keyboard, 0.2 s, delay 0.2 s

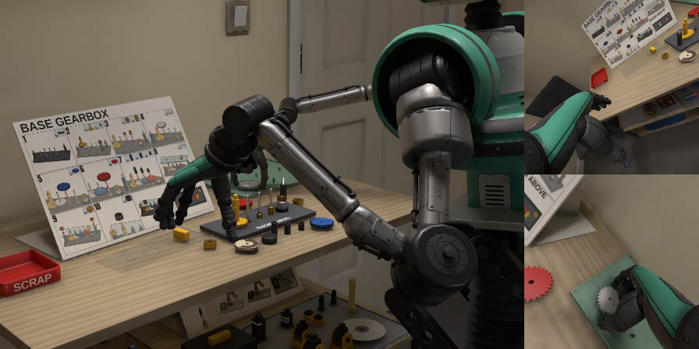R -35 555 1837, 1 100 -1, -91 1 41, 42, tips 15 8 125, 15 86 125, 6 44 74, -10 40 66, -22 39 59. L -95 406 1099, 0 100 0, 80 0 -59, 96, tips 15 12 123, 21 -106 124, 4 -106 125, -13 -107 122, -28 -104 102. Base. Camera 580, 0 28 96, 100 0 0

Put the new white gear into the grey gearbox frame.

R> x6 thumb 0 2 0 index 0 -3 0
